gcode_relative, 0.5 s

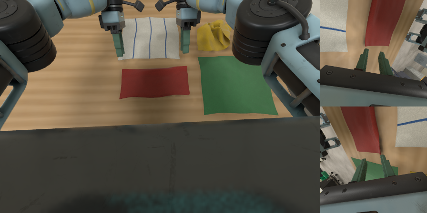R 571 -111 906, -53 -2 -85, 85 0 -53, 35. L 566 119 906, -54 -1 -84, -84 -1 54, 27. Base. Head -3 66. Camera 169 -3 1300, 41 -2 -91, -5 -100 0

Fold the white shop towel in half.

T1 G91 G1 X31.9 Y3.5 Z17.7 A0.4 B-16.3 C0.2 S40.2
T2 G91 G1 X33.8 Y3.6 Z18.5 A0.5 B-16.2 C-0.1 S40.2
